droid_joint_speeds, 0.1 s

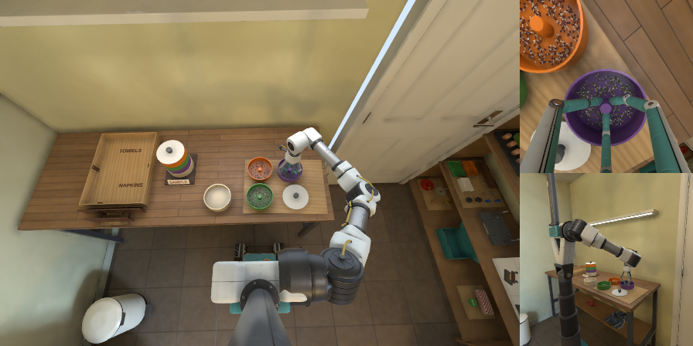R joints 52 36 -61 76 -121 86 -79, 568 -183 33, 0 0 -100, 37 -93 0, 16, tips 0 -14 197, 11 6 197, -15 8 199. Torso joints 525. Base. Camera 36 -9 1167, 41 0 -91, -1 -100 0

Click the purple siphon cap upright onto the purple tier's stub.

[0.01, 0.00, 0.00, 0.01, 0.01, 0.02, 0.00, 0.99, 0.000, -0.074, 0.030, 0.103, 0.052, 0.050, -0.117, 0.072, 0.055, 0.000, 0.000, 0.000, 0.00]
